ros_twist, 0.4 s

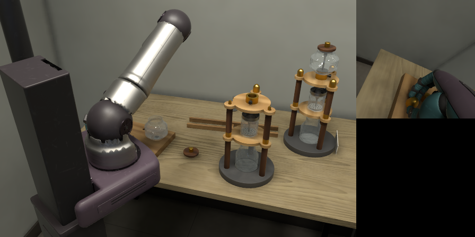R 205 383 54, 0 0 -100, -17 99 0, 14, tips 15 31 124, 24 60 125, 6 61 125, -10 40 62, -21 39 56. Base. Camera -327 -701 848, 56 64 -52, 74 -68 -3

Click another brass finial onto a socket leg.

twist: {linear: {x: 0.000, y: -0.001, z: 0.038}, angular: {x: 0.00, y: 0.00, z: 0.00}}
gripper: {position: 0.000}
thumb: {thumb_x: 0.000, thumb_y: -0.007, thumb_z: 0.002}
index: {index_x: 0.000, index_y: 0.000, index_z: 0.000}
middle: {middle_x: 0.001, middle_y: 0.003, middle_z: 0.000}
ring: {ring_x: 0.000, ring_y: 0.003, ring_z: -0.009}
little: {little_x: -0.003, little_y: 0.004, little_z: -0.006}
cmd_vel: {linear: {x: 0.000, y: 0.000}, angular: {z: 0.000}}
